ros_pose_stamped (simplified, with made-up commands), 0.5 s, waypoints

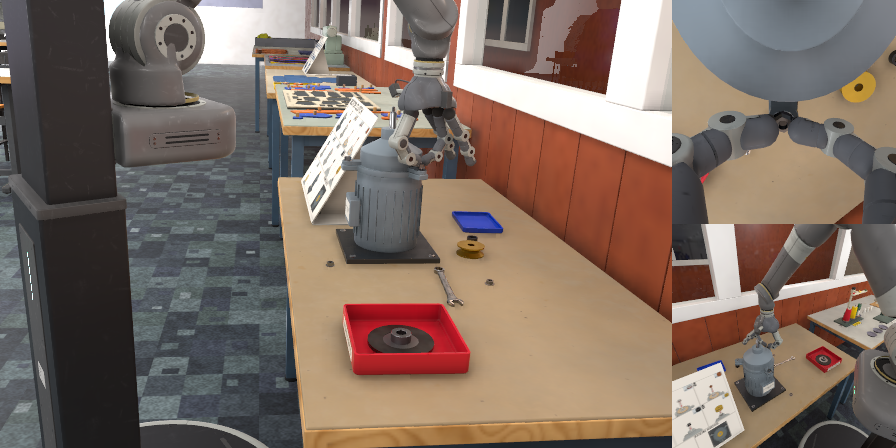R 566 -87 210, 0 0 -100, 100 0 0, 7, tips 0 -16 158, 30 114 165, 0 13 160, -30 112 167. Base. Camera -317 -1035 488, 55 77 -31, 82 -57 4
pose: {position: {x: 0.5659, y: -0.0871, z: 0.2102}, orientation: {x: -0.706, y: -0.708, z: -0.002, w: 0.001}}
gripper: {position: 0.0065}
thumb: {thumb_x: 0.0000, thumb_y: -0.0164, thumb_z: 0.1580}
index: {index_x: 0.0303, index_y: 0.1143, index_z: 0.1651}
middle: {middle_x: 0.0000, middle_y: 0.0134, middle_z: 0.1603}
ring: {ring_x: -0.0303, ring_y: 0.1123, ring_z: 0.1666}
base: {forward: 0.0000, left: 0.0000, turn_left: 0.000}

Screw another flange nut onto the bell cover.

pose: {position: {x: 0.5659, y: -0.0875, z: 0.2091}, orientation: {x: -0.738, y: -0.674, z: 0.000, w: 0.001}}
gripper: {position: 0.0080}
thumb: {thumb_x: 0.0000, thumb_y: -0.0178, thumb_z: 0.1581}
index: {index_x: 0.0303, index_y: 0.1145, index_z: 0.1648}
middle: {middle_x: 0.0000, middle_y: 0.0144, middle_z: 0.1604}
ring: {ring_x: -0.0303, ring_y: 0.1121, ring_z: 0.1667}
